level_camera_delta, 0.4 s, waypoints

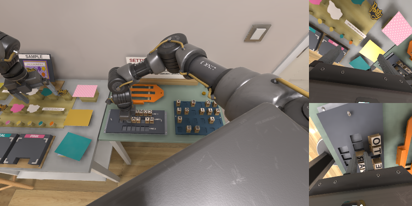R -138 681 365, 0 100 0, 3 0 100, 20. L -517 511 389, 0 100 0, 92 0 39, 110. Base. Head -28 55. Camera 716, 0 82 57, 100 0 0

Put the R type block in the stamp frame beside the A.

R500500500500500500513 L500500499 B500500500
